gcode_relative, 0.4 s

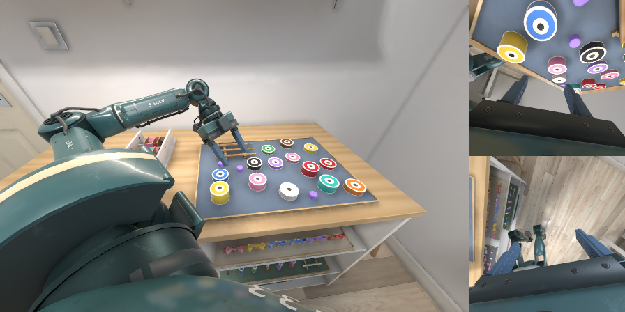R 379 -295 1107, 0 0 -100, 0 -100 0, 110. L 339 352 901, 14 -62 -77, 99 9 10, 72. Base. Head 49 37. Camera 86 65 1187, 53 60 -60, 75 -66 0

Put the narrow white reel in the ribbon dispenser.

T2 G91 G1 X52.6 Y-78.0 Z-19.9 A-5.0 B2.9 C-13.8 S72.0
